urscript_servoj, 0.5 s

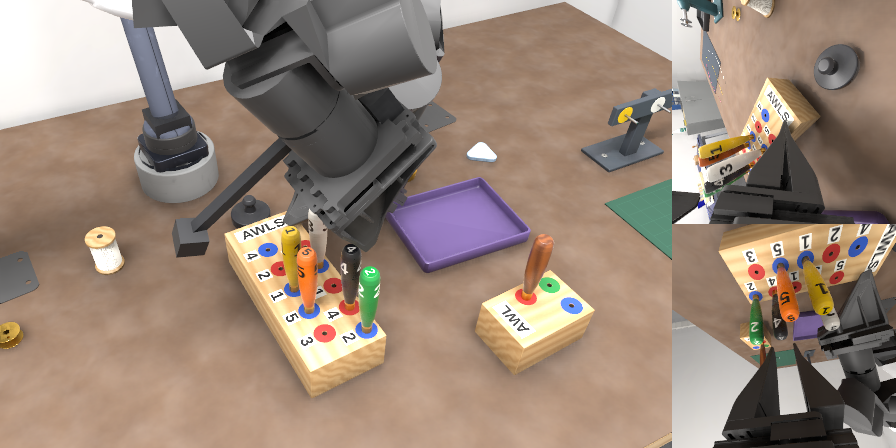R joints 47 20 79 53 68 -34, 329 50 144, 2 57 -82, -100 5 2, 25. L joints 36 -25 157 8 63 66, 194 60 55, 19 -71 -68, -25 63 -73, 0. Camera 632 -168 504, -61 40 -69, 54 84 0
servoj([0.8208, 0.3422, 1.3867, 0.9291, 1.1827, -0.5948]) # right
rq_move(171) # right
servoj([0.6315, -0.4347, 2.7410, 0.1369, 1.0914, 1.1484]) # left
rq_move(255) # left

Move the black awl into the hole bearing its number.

servoj([0.8214, 0.3387, 1.5262, 0.7929, 1.1826, -0.5950]) # right
